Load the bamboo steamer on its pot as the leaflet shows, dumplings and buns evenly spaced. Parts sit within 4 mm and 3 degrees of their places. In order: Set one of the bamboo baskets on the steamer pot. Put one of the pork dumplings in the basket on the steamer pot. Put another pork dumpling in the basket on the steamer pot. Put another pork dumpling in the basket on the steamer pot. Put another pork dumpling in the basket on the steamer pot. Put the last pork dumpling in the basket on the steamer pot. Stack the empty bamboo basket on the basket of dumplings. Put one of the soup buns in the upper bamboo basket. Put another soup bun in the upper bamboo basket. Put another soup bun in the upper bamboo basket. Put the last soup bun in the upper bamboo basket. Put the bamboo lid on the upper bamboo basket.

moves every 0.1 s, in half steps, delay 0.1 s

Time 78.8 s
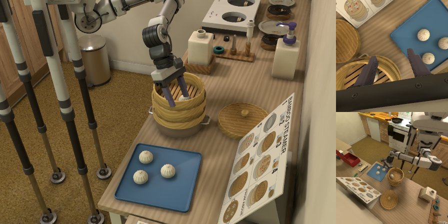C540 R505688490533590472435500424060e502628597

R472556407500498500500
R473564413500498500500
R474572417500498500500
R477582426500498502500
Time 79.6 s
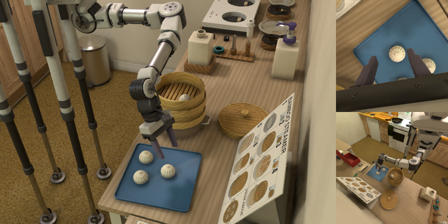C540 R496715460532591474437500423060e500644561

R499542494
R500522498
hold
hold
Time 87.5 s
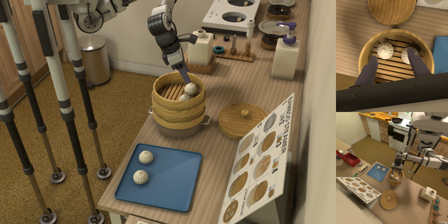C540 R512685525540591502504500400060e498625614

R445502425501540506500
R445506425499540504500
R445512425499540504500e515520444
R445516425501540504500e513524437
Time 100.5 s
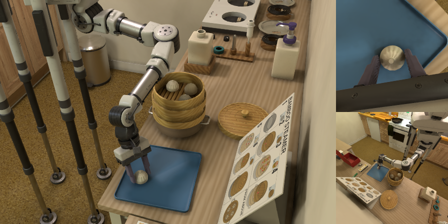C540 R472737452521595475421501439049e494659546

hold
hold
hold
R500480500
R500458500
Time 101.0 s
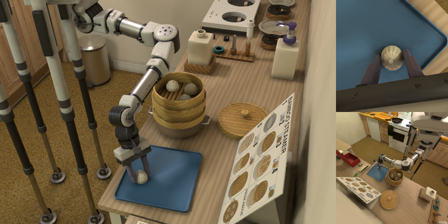C540 R472737452521595475421501439044e494659546

R503424507500496500500
R508404515500490500500
R515398537500480500500
R520406558500470500500
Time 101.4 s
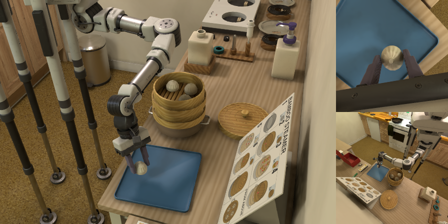C540 R472724453521595475423501436044e496652549

R526418571500462500500
R527428575500458500500
R527440575502458500500
R527446575502458500500
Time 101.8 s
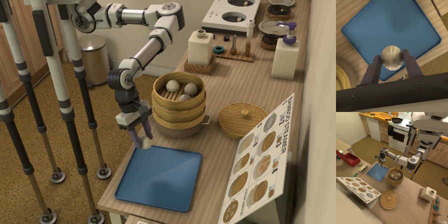C540 R477706466527594480440500420044e499642559

R527450577500458500500
R525452577500458500500
R525456577500460500500
R525462577502460500500
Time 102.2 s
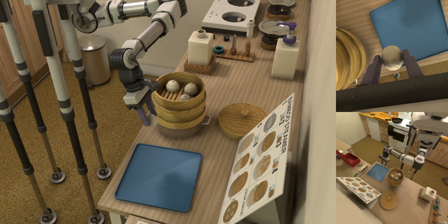C540 R482696482531594489466500406044e501634570

R527464577502458500500
R525466575502458500500
R525470575500460500500
R523474576500460500500
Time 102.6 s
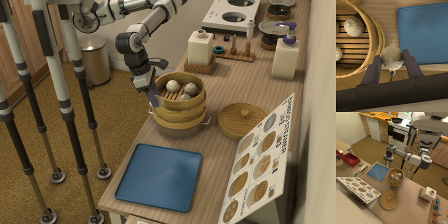C540 R487688497533594498494500400044e502629581

R525480577500460500500
R523486574502460500500
R520498568502462500500e498500552
R517510559500468500500
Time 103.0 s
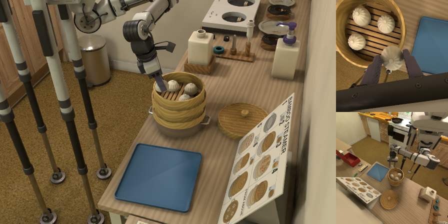C540 R491684513532594507521500402044e501625594

R512522540500478500500
R507526523502488500500
R503520509
hold
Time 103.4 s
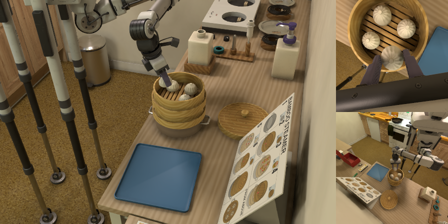C540 R494687522530594513538501407044e501627600

hold
hold
R500516498
R502534498
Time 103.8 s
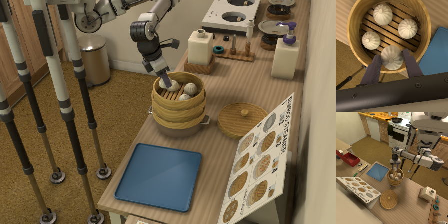C540 R494688522530594513538501407044e501627600

R502548500
R500552500
R498550500
R498542500
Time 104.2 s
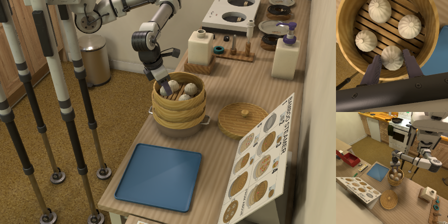C540 R494698522530594513538501407044e503631599

R500530500
R500520500
R500512500
hold
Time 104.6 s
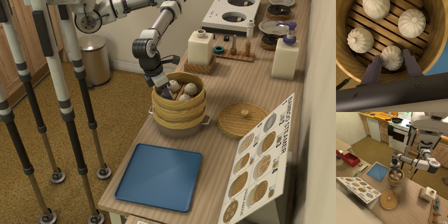C540 R494704522530594513538501408044e503634598

hold
hold
R500498500500500500516
hold
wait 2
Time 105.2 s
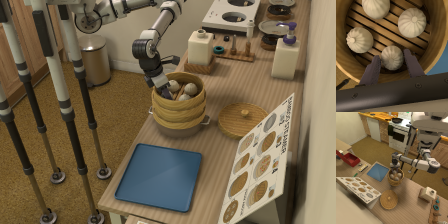C540 R494704522530594513538501407054e503635598

hold
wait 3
R500484500
R500462500
R502432500
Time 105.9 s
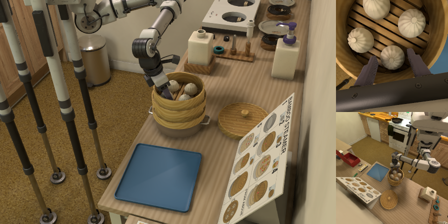C540 R494702522530594513538501407060e503634599

R506414501
R534412501500508500500
R564428502500518498500e489482531
R593460502501528496500e495502536
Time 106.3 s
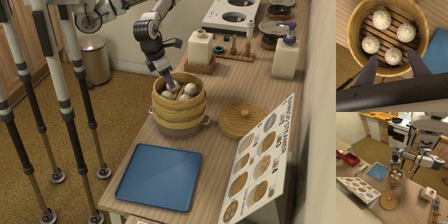C540 R498686522531594512534501406060e501627601

R607488502501532496500e499516534
R613510501501534496500e501524533
R611520501501534496500e502526527
R609528502501532496500e504534525
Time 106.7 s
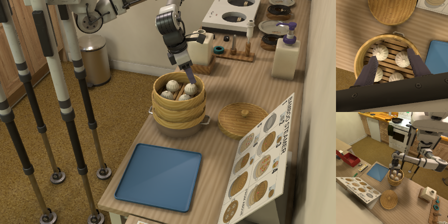C540 R520684522535594505513501401060e500629608

R609534502499532494500
R607540500499532494500
R605544500499532496500
R601550499499532496500
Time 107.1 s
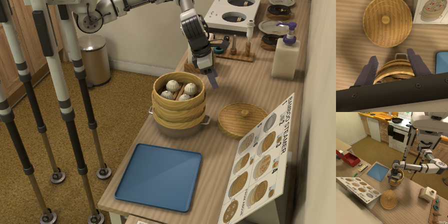C540 R541690523537593497491501400060e501636612

R599556501499530496500
R593562500499530496500
R585568499499528496500
R571568499498522498500
